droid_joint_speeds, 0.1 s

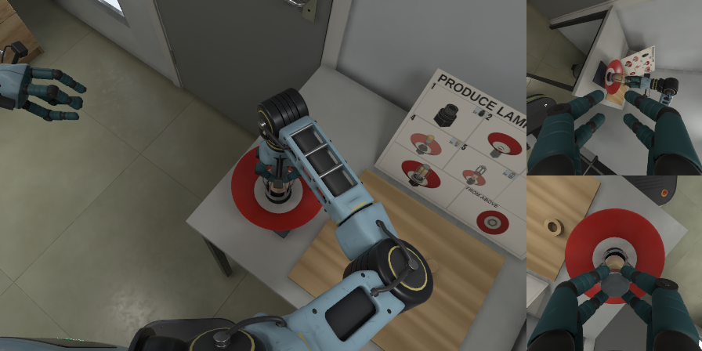R joints 35 53 -43 96 -119 93 126, 465 -318 195, -2 -1 -100, 10 99 -1, 13, tips 19 -13 130, 19 16 130, -19 17 130, -19 -15 130. L joints 55 33 -49 68 -68 76 -74, 559 80 335, -5 -86 -51, -1 -51 86, 26, tips 18 21 131, 19 -21 131, -19 -21 131, -19 21 131. Torso joints 890. Base. Camera 113 -276 981, 40 -1 -92, -3 -100 -1

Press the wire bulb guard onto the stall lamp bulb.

[-0.02, -0.01, -0.02, -0.01, -0.02, -0.03, 0.00, 1.00, 0.000, 0.000, 0.000, 0.000, 0.000, 0.000, 0.000, 0.000, 0.000, 0.000, 0.000, 0.000, 0.00, 0.00, 0.00, 0.00, 0.00, 0.00, 0.00, 0.77, 0.000, 0.000, 0.000, 0.000, 0.000, 0.000, 0.000, 0.000, 0.000, 0.000, 0.000, 0.000, 0.000, 0.000, 0.000, 0.00]
